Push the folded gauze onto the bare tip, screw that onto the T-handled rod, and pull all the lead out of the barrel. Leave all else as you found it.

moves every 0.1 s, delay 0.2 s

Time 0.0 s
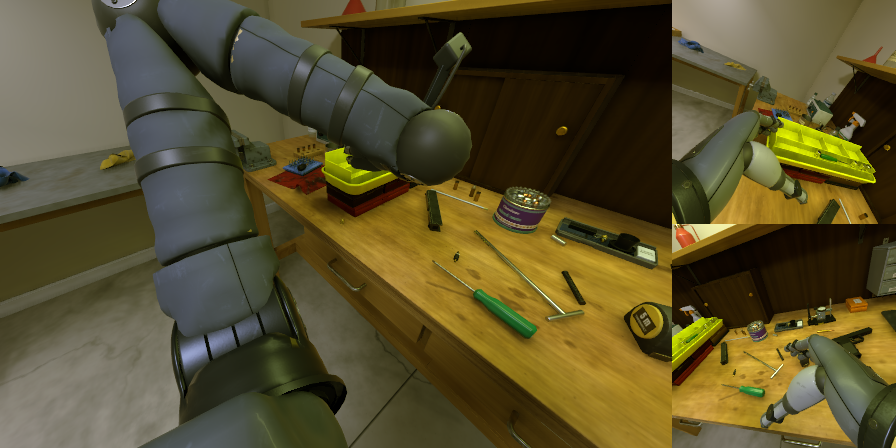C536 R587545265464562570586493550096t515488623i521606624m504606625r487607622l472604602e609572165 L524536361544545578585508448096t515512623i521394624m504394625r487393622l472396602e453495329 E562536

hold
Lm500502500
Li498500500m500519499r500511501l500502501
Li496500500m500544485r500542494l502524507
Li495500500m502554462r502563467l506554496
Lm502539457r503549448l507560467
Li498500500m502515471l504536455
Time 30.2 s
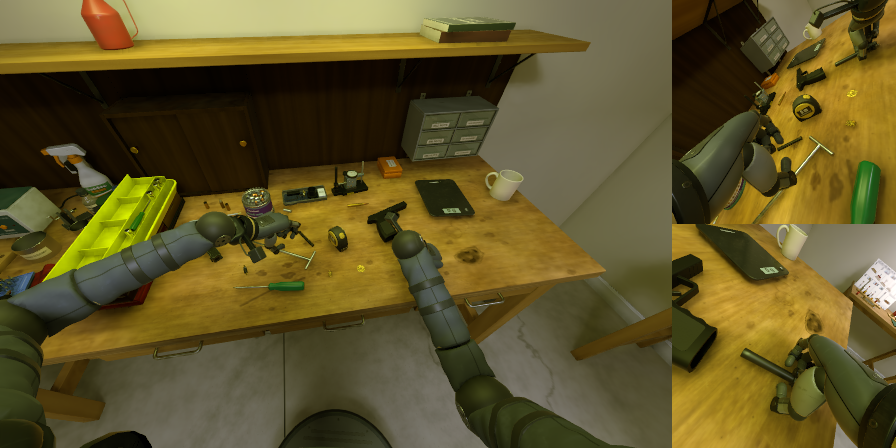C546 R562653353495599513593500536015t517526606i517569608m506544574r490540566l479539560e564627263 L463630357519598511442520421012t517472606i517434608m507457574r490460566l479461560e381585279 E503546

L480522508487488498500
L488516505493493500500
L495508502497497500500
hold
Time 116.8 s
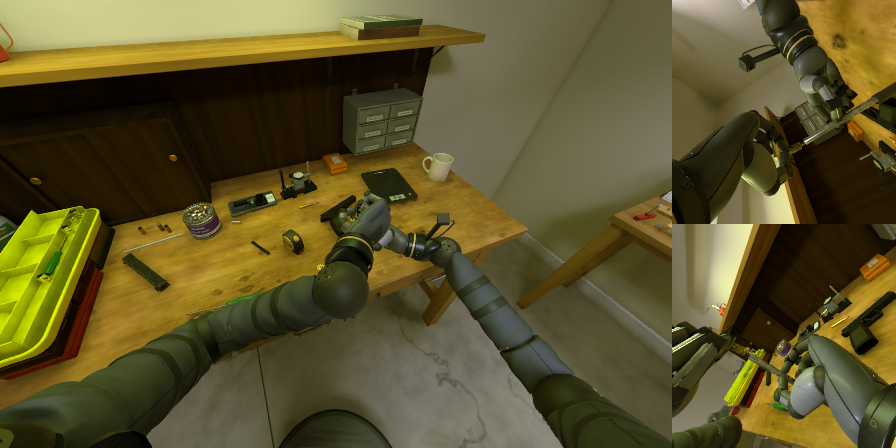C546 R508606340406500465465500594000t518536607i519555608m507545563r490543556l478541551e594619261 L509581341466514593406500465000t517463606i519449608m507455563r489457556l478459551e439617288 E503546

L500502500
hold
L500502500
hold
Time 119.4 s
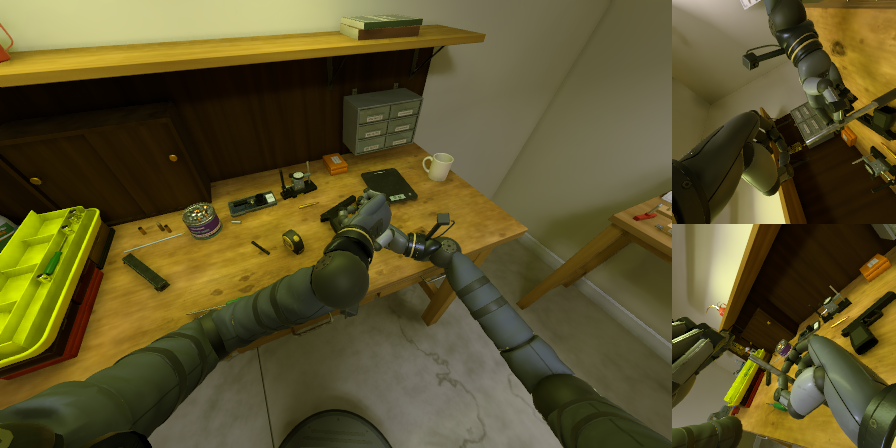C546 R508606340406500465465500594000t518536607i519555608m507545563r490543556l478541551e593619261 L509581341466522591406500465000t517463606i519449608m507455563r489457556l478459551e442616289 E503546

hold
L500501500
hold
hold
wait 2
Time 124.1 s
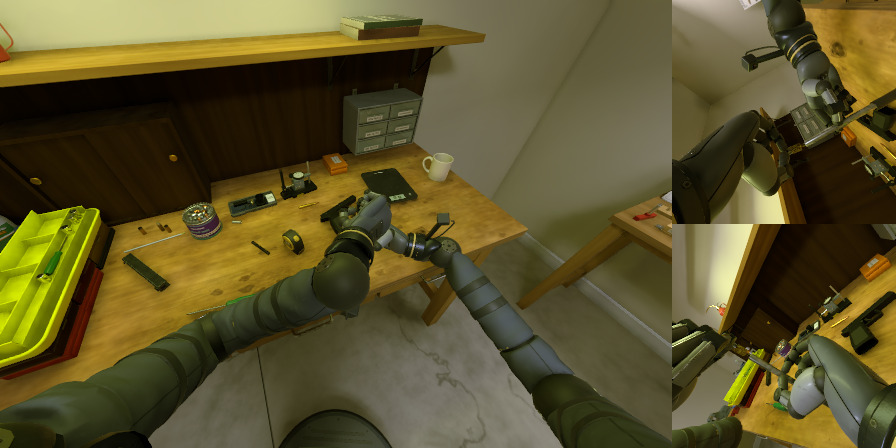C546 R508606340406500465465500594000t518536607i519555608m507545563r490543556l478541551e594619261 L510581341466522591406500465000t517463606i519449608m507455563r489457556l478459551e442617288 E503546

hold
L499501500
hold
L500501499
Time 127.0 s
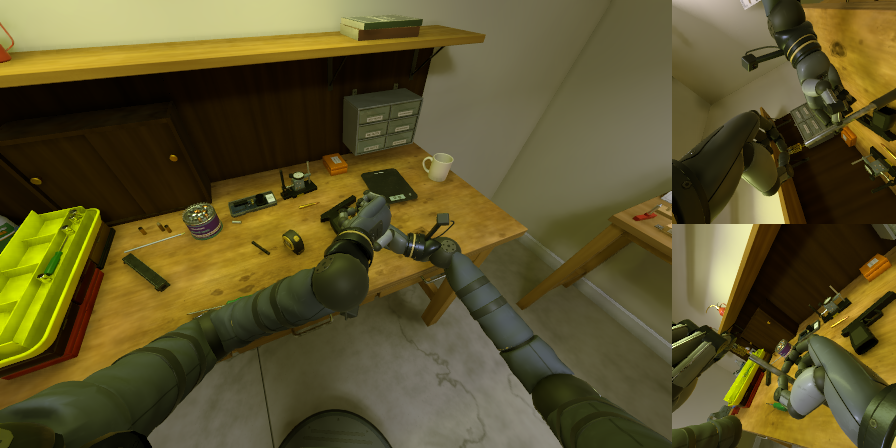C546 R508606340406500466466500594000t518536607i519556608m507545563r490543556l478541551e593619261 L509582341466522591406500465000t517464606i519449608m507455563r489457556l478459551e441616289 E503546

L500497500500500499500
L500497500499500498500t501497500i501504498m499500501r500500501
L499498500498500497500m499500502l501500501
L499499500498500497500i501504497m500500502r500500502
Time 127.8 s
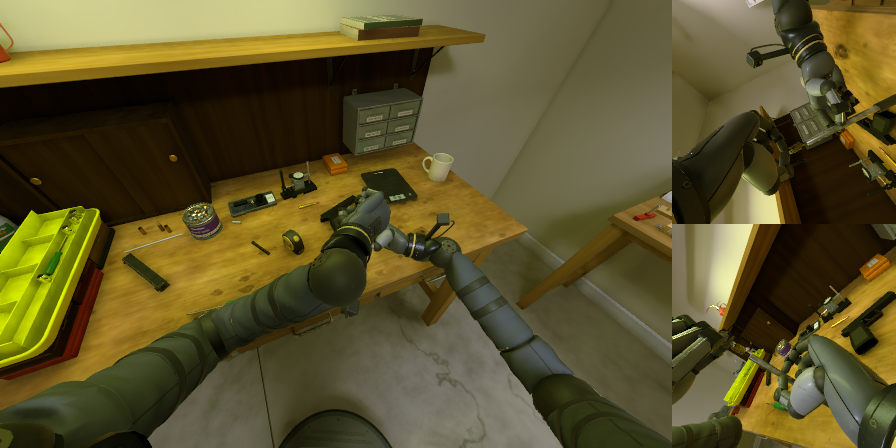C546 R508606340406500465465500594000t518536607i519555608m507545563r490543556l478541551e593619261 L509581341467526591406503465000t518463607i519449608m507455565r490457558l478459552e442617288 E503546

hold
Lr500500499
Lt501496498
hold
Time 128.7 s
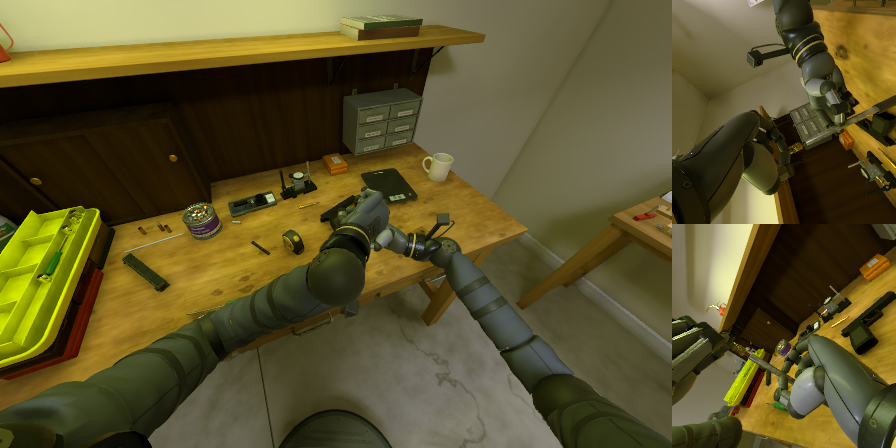C546 R508606340406500465465500594000t518536607i519555608m507545563r490543556l478541551e593619261 L509581341467527591406503465000t518463607i520449608m507455563r490458557l478459551e442617288 E503546

L500500501r500499499
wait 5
L499500500
hold
hold
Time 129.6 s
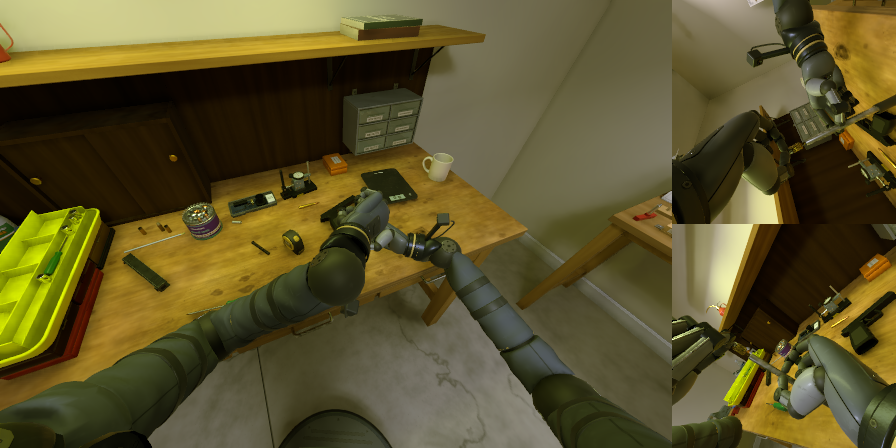C546 R508606340406500465465500594000t518536607i519555608m507545563r490543556l478541551e593619261 L509581342467527591406503465000t518463607i520449608m507455563r490457556l478459551e441617288 E503546

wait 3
L500501500
hold
L500501500
hold
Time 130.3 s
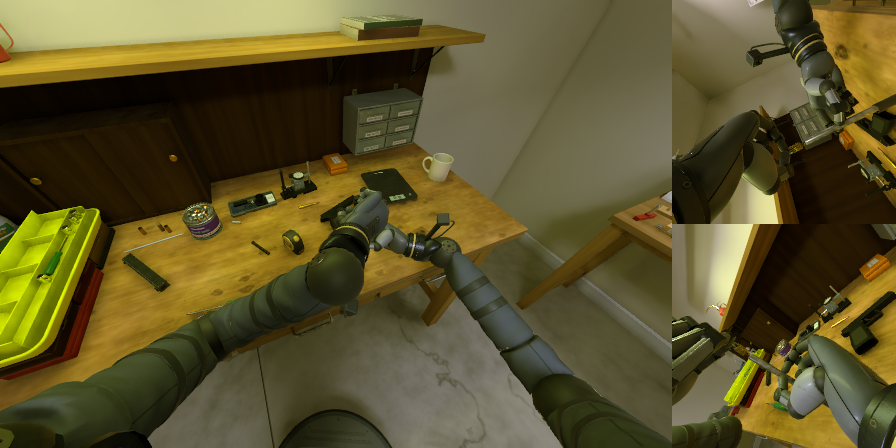C546 R508606340406500465465500594000t518536607i519555608m507545563r490543556l478541551e593619261 L509581342467527591406504465000t518463607i520449608m507455563r490457556l478459551e441617288 E503546

hold
L500501500
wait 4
L500500500
L500499500
L501499500t501495497
hold
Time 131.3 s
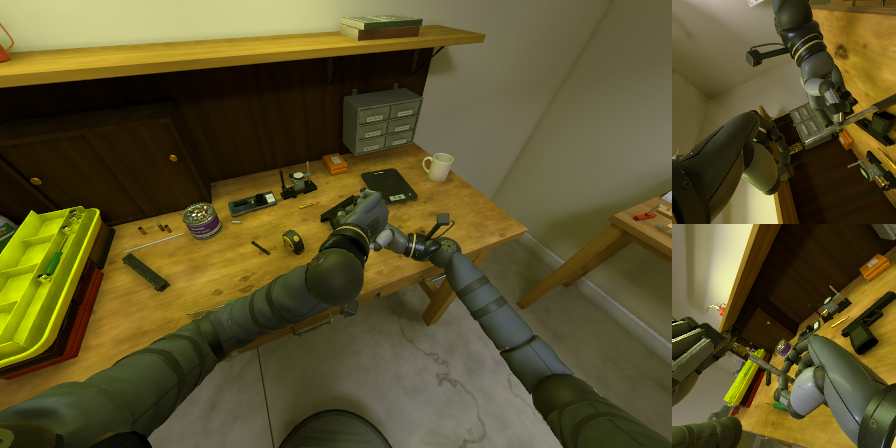C546 R508606340406500465465500594000t518536607i519555608m507545563r490543556l478541551e593619261 L509581341467527591406503465000t518463607i520449608m507455563r490457556l478459551e441617288 E503546

hold
hold
L500500500
hold
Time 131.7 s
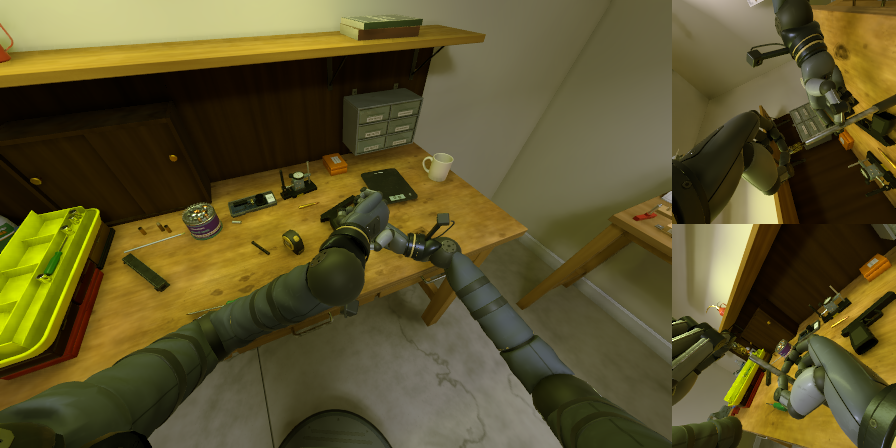C546 R508606340406500465465500594000t518536607i519555608m507545563r490543556l478541551e593619261 L509581341467527591406503465000t518463607i520449608m507455563r490457556l478459551e441617288 E503546

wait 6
L500501500
hold
L500501500
hold
L500501500
hold
hold
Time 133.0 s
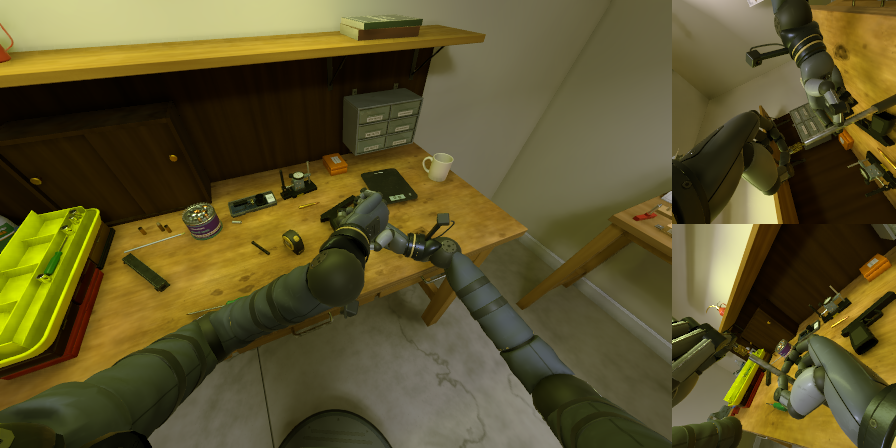C546 R508606340406500465465500594000t518536607i519555608m507545563r490543556l478541551e593619261 L509582341467527591406503465000t518463607i520449608m507455563r490457556l478459551e441617288 E503546

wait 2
L500501500
L500502500
hold
L500501500
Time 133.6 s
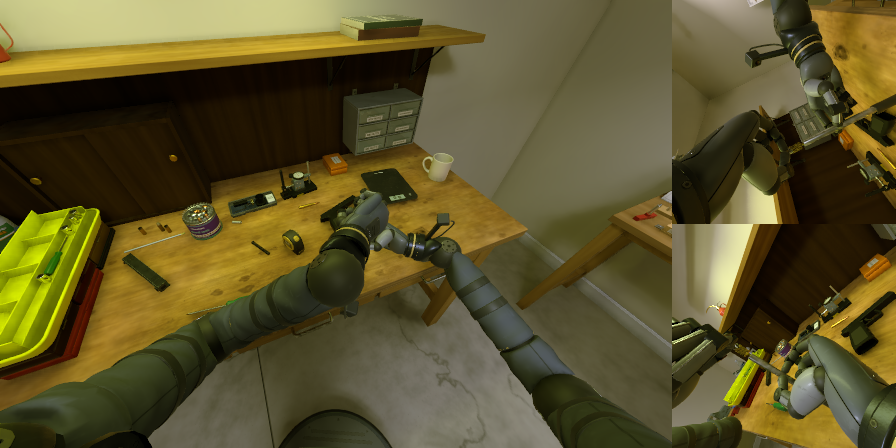C546 R508606340406500465465500594000t518536607i519555608m507545563r490543556l478541551e593619261 L509582341467527591406503465000t518463607i520449608m507455563r490457556l478459551e441617288 E503546

L500500500
hold
R500500500
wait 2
Lt500498499i500503498
Lt499500500i500501500
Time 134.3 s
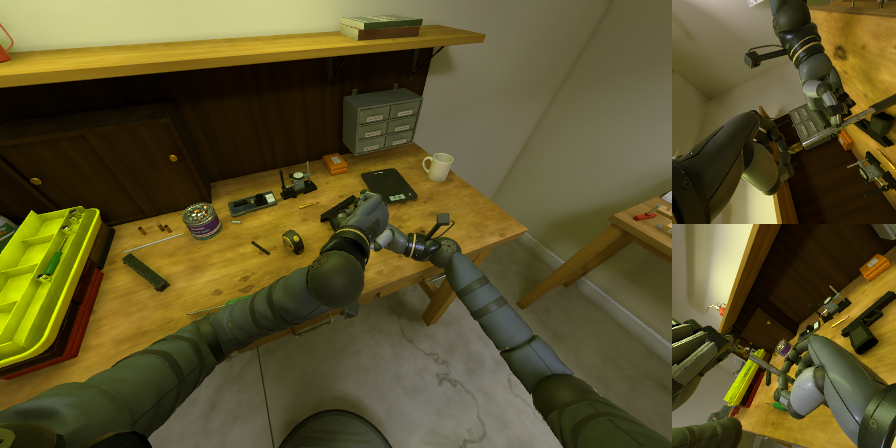C546 R508606340406500465465500594000t518536607i519555608m507545563r490543556l478541551e593619261 L509582341467527591406503465000t518464607i519449608m507455563r490457556l478459551e441617287 E503546

Lt500502500i500498500
Lt500503500i500497500
Lt501505501i500495500
Lt500508500i499489500m500501503r500501502l500501501
Lt499507500i498488500m500501506r500502505l501503503
Lt499503499m500500506r500501504l501501505
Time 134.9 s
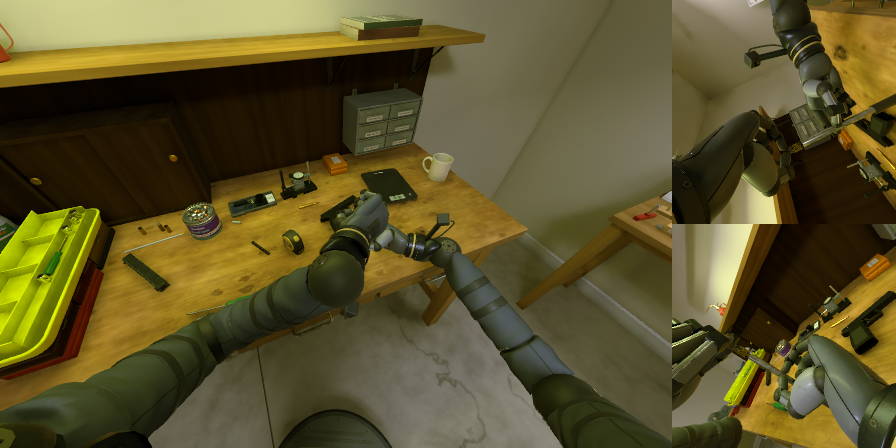C546 R508606339406500465465500594000t518536607i519555608m507545563r490543556l478541551e593619261 L509582341467527591406503465003t518468607i519444608m507455563r490457556l478459551e441617287 E503546

Li499497500m500500506r500503504l501500503
Lm499500505r500502504l500500502
Lm499500504l500500502
L500499499r500500502
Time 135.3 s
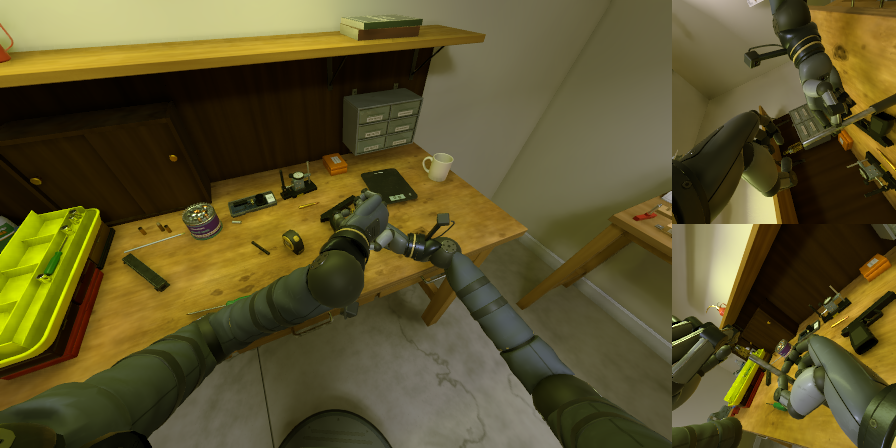C546 R508606339406500466466500594000t518536607i519555608m507545563r490543556l478541551e593619261 L509582341467527591406503465012t517472606i517434608m507456571r490460562l479460556e441617287 E503546

L501497496r500500502l500500502
L503494492499500499500
L504491490494500496500r500499501l500500502
L504489490487499492500l501500501
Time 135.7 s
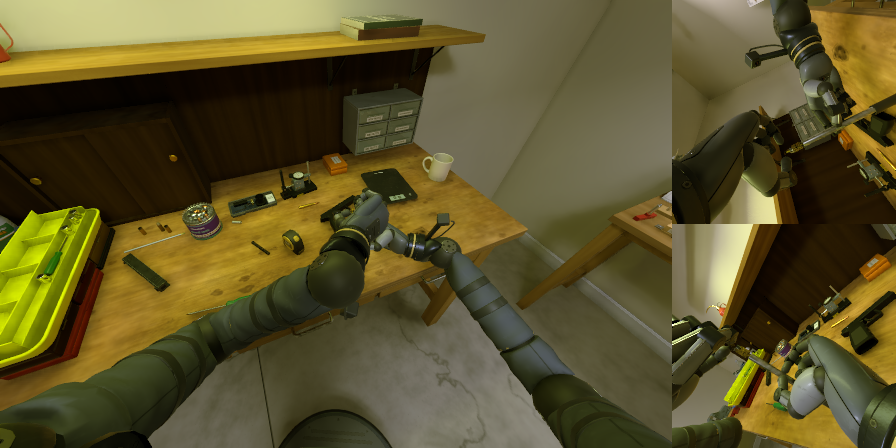C546 R508606339406500466466500594000t518536607i519555608m507545563r490543556l478541551e594619261 L509582340467527591406504465012t517472606i517434608m506456574r490461565l478461558e442617288 E503546

L503489492480497487500e529490511
L501491497473496483500e521478523
L500491501469495481500e512470530
L498492503467493481500e506468529
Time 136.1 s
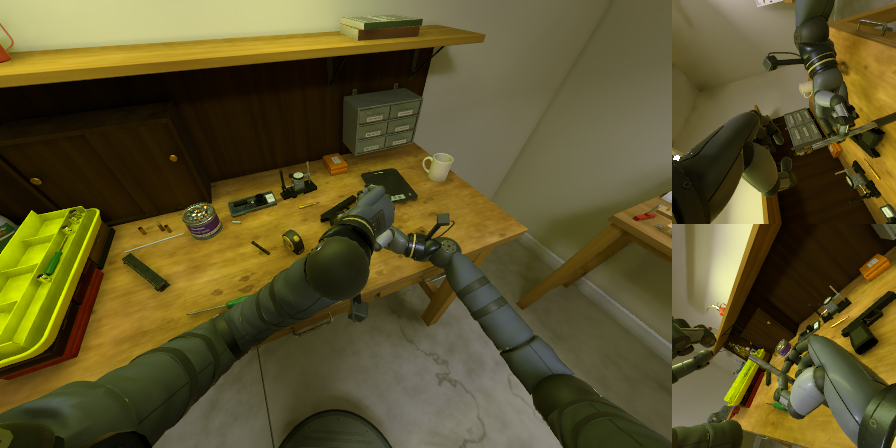C546 R508606340406500466466500594000t518536607i519555608m507545563r490543556l478541551e593619261 L511578336471551581408509462012t517472606i517434608m506456574r490460566l479461559e452612293 E503546

L498492503466492482500e501470526
L498493502466492482500e497472522
L498495503467492484500e492477518
L497498506470492486500e490482513
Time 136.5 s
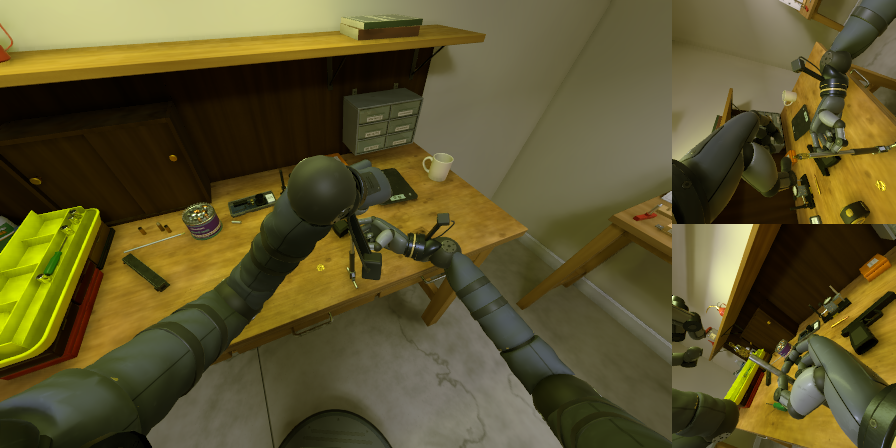C546 R508606339406500466466500594000t518536607i519555608m507545563r490543556l478541551e594619261 L511576336484588544416511448012t517472606i517434608m506456574r490460566l479461559e453600304 E503546

L497501508476493490500e488488508
L496506509484495493500e485494504
L496509509492498496500e484498502
L497509508e485499501
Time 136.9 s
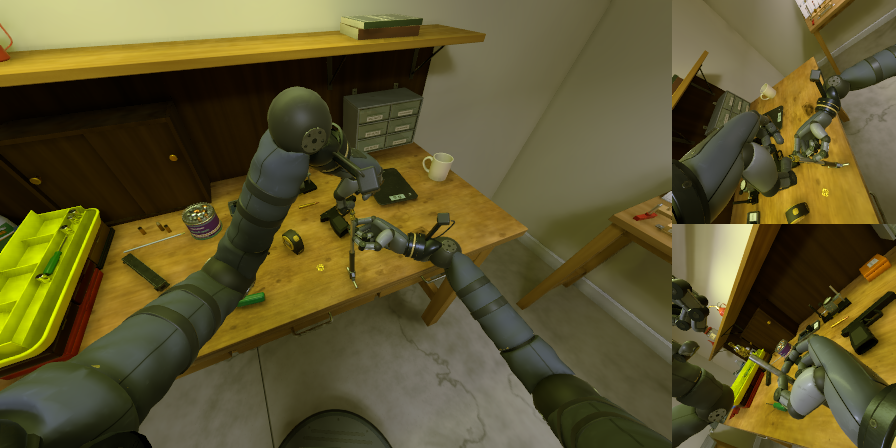C546 R508606339406500466466500594000t518536607i519555608m507545563r490543556l478541551e593619261 L510577337498600505423502436012t517472606i517434608m506456574r490460566l479461559e448594307 E503546

L498505505500500500500e490499501
hold
hold
L500500500500500500500
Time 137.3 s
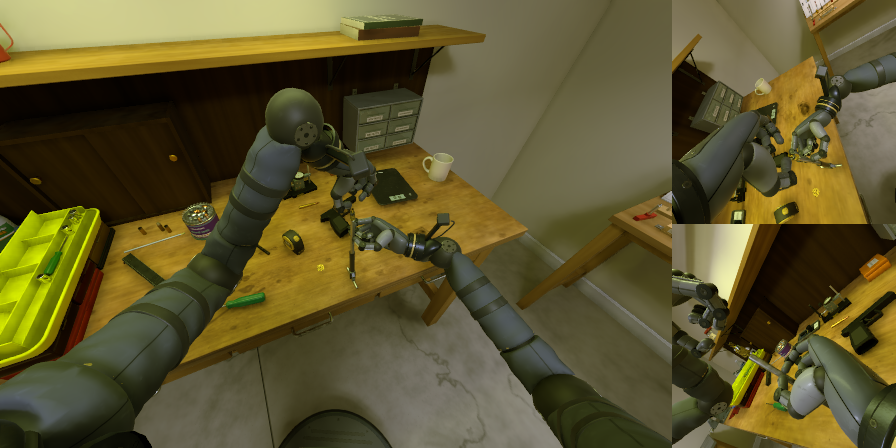C546 R508606339406500466466500594000t518536607i519555608m507545563r490543556l478541551e594619261 L509580339500600500424500435012t517472606i517434608m506456574r490460566l479461559e444594308 E503546

hold
hold
hold
hold
hold
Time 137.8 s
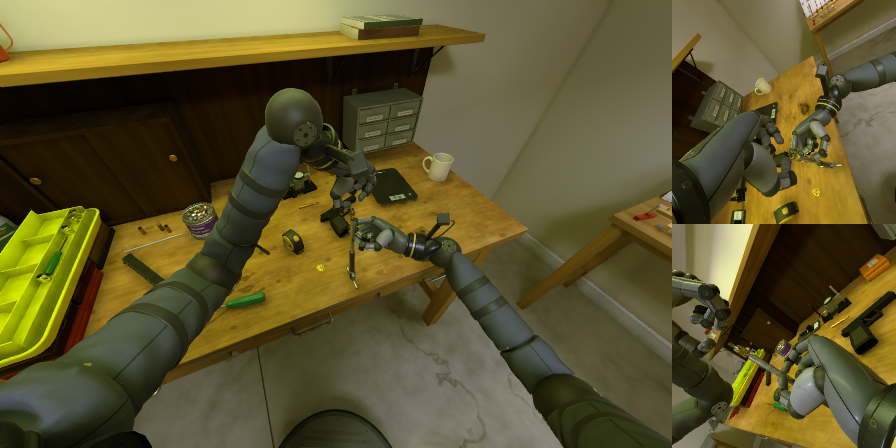C546 R508606339406500466466500594000t518536607i519555608m507545563r490543556l478541551e593619261 L509580340500600500424500435012t517472606i517434608m506456574r490460566l479461559e444594308 E503546

L500503500e496500500
L500507500e491499500
L499512500e485501499
L499516499e482501498
L499517499e480500498
L499515500e481498499
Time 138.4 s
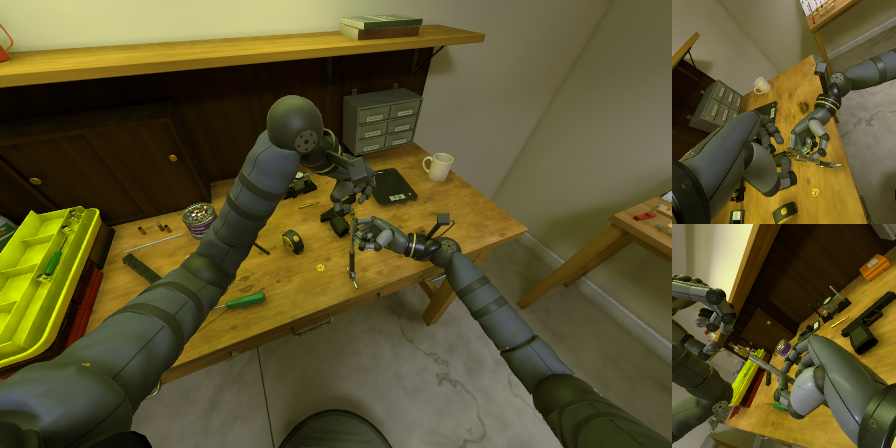C546 R508606339406500466466500594000t518536607i519555608m507545563r490543556l478541551e593619261 L509583340500600500424500435012t517472606i517434608m506456574r490460566l479461559e438594308 E503546

L500512500e485498499
L500508500e490499499
Le495498500
hold
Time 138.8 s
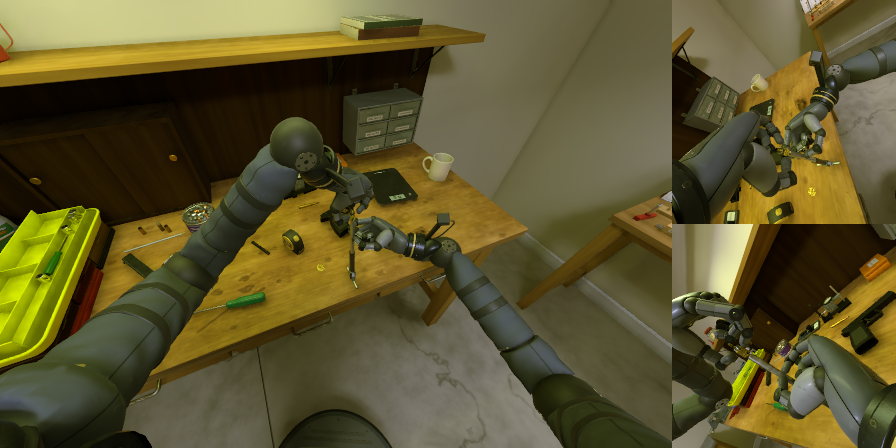C546 R508606339406500466466500594000t518536607i519555608m507545563r490543556l478541551e594619261 L509589340500600500424500435012t517472606i517434608m506456574r490460566l479461559e432593307 E503546

hold
L500500500
Lt500496500i500504500
Lt500495500i501505500
Li501505500
Li501505500
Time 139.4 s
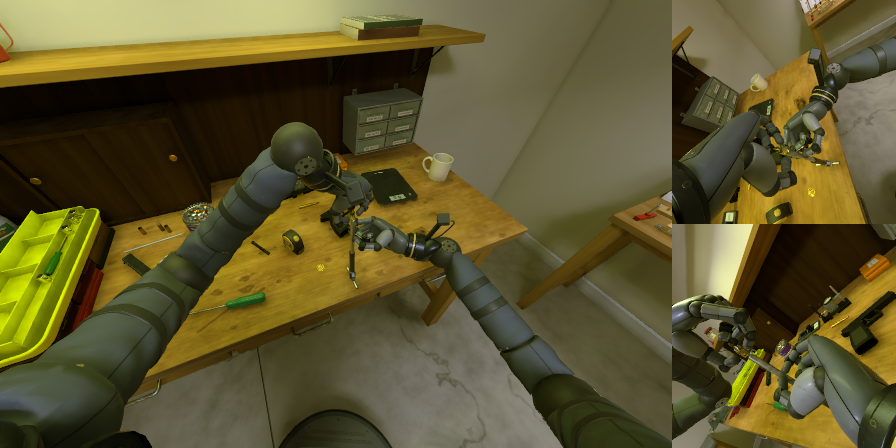C546 R508606339406500466466500594000t518536607i519555608m507545563r490543556l478541551e593619261 L509590339500600500424500435009t517470606i518436608m506456574r490460566l479461559e431593307 E503546

Lt500499500i500505500
Lt500498500i500505499
Lt500497500i500500499
Lt500497500
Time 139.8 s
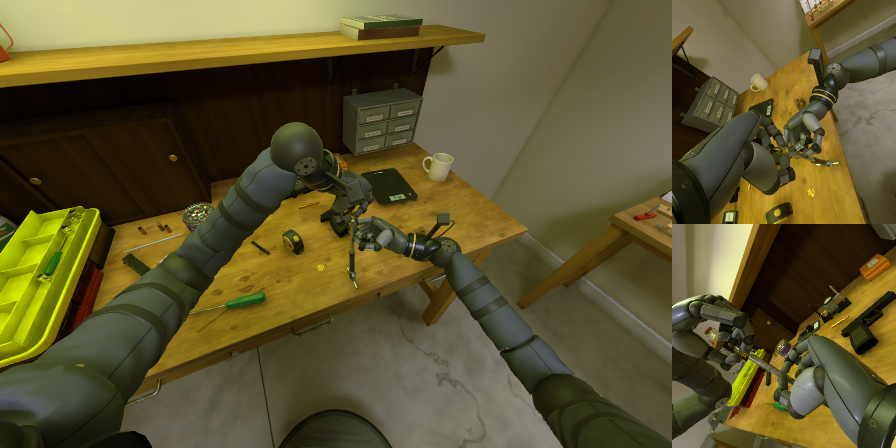C546 R508606339406500465465500594000t518536607i519555608m507545563r490543556l478541551e593619261 L509590339500600500424500435003t517467606i518442608m506456574r490460566l479461559e431593307 E503546

Lt500500499i500503499
Li500505499m500500498r500500498l500500498
Lm500500497r500500497
Lt501499500m500500497r500500497l500500497
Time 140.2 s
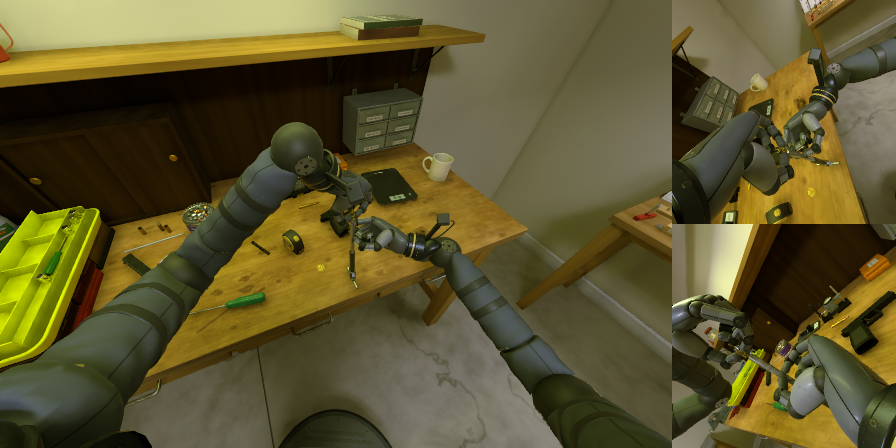C546 R508606339406500465465500594000t518536607i519555608m507545563r490543556l478541551e593619261 L509590339500600500424500435001t517465606i518442608m506456574r490460566l479461559e431593307 E503546

Lm500500497r500500497
Lt500498499r500499498l500499498
hold
Lr500499499
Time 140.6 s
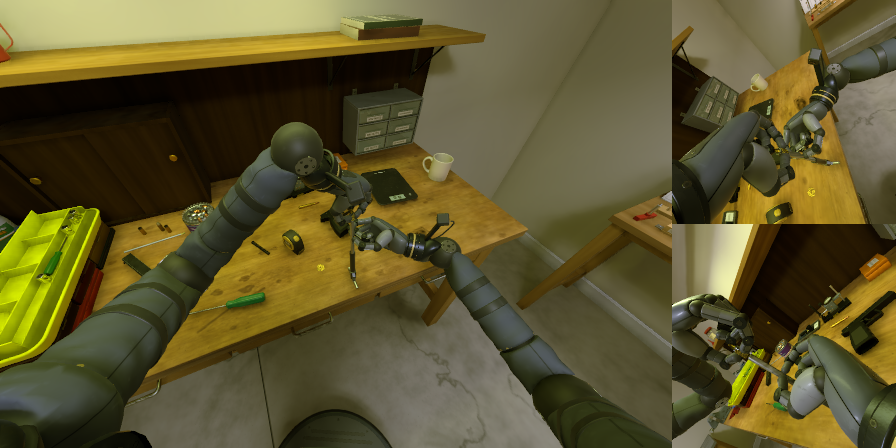C546 R508606339406500465465500594000t518536607i519555608m507545563r490543556l478541551e593619261 L509590340500600500424500435001t518466606i518443608m506456569r490460562l479461556e431593307 E503546

hold
L500501499
L500502499499500500500t500498499i501503498m500500498r500500499
Ll500500499
L500501500t500497499i501504498m500500498r500499498l500500498
Lm500499498l500499498
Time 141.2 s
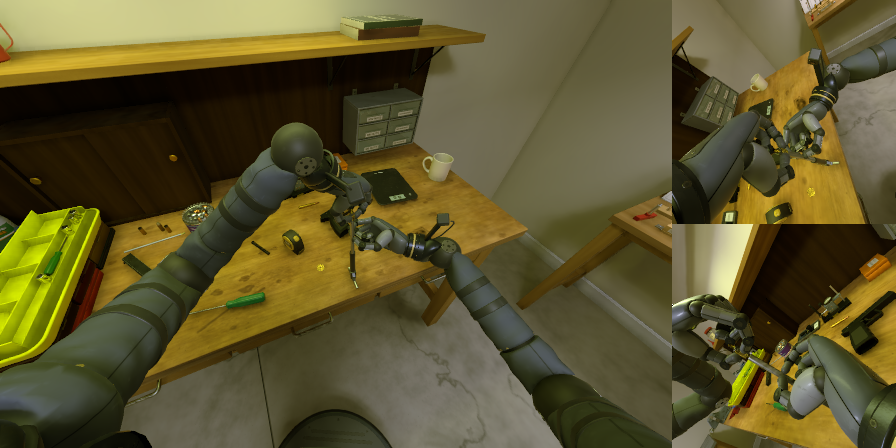C546 R508606339406500466466500594000t518536607i519555608m507545563r490543556l478541551e593619261 L509590339500600500424500435001t518466606i518443608m506456568r490459561l478460555e431593307 E503546

Lt500496498m500499497r500499498
Lt501495498m500500501r500500501l500500501
Lt500500499i500498499m500501503r500501502l500501502
Lt500503500i500495500m500501504r500501503l500501503
